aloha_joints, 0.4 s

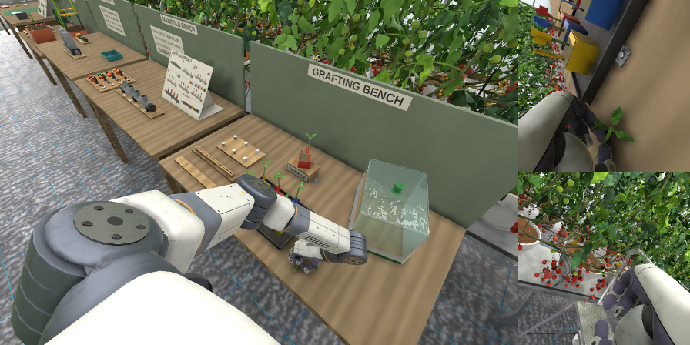R joints 65 72 -56 127 31 -88 75, 548 -376 452, 35 -19 -92, 81 -43 40, 5, tips 17 32 106, 18 62 108, 7 43 74, -10 40 66, -21 39 60. L joints 51 17 -95 61 55 -103 133, 440 208 0, -43 2 -90, -5 -100 0, 0, tips 17 -36 106, 19 -53 107, 7 -43 71, -10 -40 63, -21 -39 57. Torso joints 880. Base. Head 45 45. Camera 108 57 774, 50 50 -71, 71 -71 0
[0.898, 0.299, -1.658, 1.065, 0.962, -1.794, 2.320, 0.00, 0.017, -0.036, 0.106, 0.019, -0.053, 0.107, 0.007, -0.043, 0.071, -0.010, -0.040, 0.063, -0.021, -0.039, 0.057, 1.141, 1.261, -0.984, 2.220, 0.538, -1.543, 1.304, 0.06, 0.017, 0.032, 0.106, 0.018, 0.062, 0.108, 0.007, 0.043, 0.074, -0.010, 0.040, 0.066, -0.021, 0.039, 0.060, 0.880, 0.000, 0.000, 0.000, 0.785, 0.784]

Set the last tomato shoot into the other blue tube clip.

[0.931, 0.326, -1.673, 1.130, 0.995, -1.821, 2.347, 0.00, 0.017, -0.038, 0.106, 0.019, -0.051, 0.107, 0.007, -0.043, 0.069, -0.010, -0.041, 0.061, -0.020, -0.040, 0.056, 1.143, 1.260, -0.983, 2.219, 0.540, -1.544, 1.302, 0.06, 0.017, 0.032, 0.106, 0.018, 0.062, 0.108, 0.007, 0.043, 0.074, -0.010, 0.040, 0.066, -0.022, 0.039, 0.059, 0.879, 0.000, 0.000, 0.000, 0.785, 0.784]
